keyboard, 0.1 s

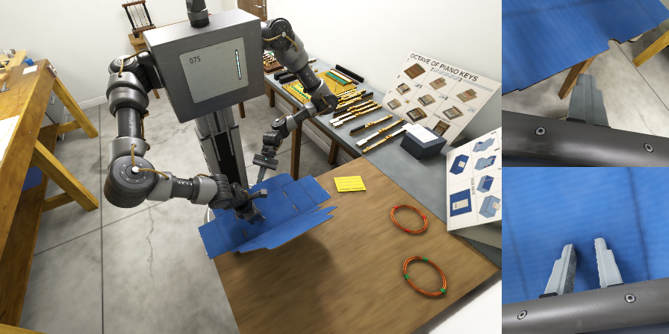R -44 794 484, 39 90 19, 44 0 -90, 24. L -45 829 682, -36 53 -77, -93 -17 32, 0. Base. Camera 1632, -7 73 68, 99 10 0

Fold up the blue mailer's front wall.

L> d1 s3
